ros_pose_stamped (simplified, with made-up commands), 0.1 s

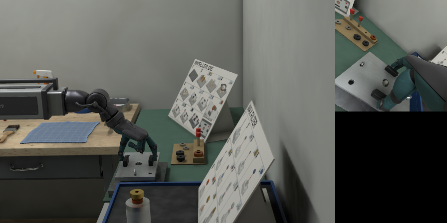R 571 -341 990, 2 0 -100, 80 -60 1, 93, tips 14 -8 122, 23 103 119, 7 103 123, -8 29 65, -18 31 57. Base. Camera -135 -1651 1573, 51 81 -28, 84 -54 -4
pose: {position: {x: 0.5706, y: -0.3415, z: 0.9896}, orientation: {x: 0.894, y: 0.448, z: 0.006, w: 0.005}}
gripper: {position: 0.0931}
thumb: {thumb_x: 0.0143, thumb_y: -0.0081, thumb_z: 0.1223}
index: {index_x: 0.0233, index_y: 0.1031, index_z: 0.1190}
middle: {middle_x: 0.0066, middle_y: 0.1028, middle_z: 0.1233}
ring: {ring_x: -0.0082, ring_y: 0.0288, ring_z: 0.0651}
little: {little_x: -0.0175, little_y: 0.0311, little_z: 0.0570}
base: {forward: 0.0000, left: 0.0000, turn_left: 0.000}

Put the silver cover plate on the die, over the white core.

pose: {position: {x: 0.5697, y: -0.3415, z: 1.0028}, orientation: {x: 0.894, y: 0.449, z: 0.006, w: 0.005}}
gripper: {position: 0.0929}
thumb: {thumb_x: 0.0145, thumb_y: -0.0054, thumb_z: 0.1228}
index: {index_x: 0.0235, index_y: 0.1020, index_z: 0.1192}
middle: {middle_x: 0.0066, middle_y: 0.1014, middle_z: 0.1235}
ring: {ring_x: -0.0078, ring_y: 0.0288, ring_z: 0.0638}
little: {little_x: -0.0169, little_y: 0.0312, little_z: 0.0577}
base: {forward: -0.0001, left: 0.0001, turn_left: 0.000}
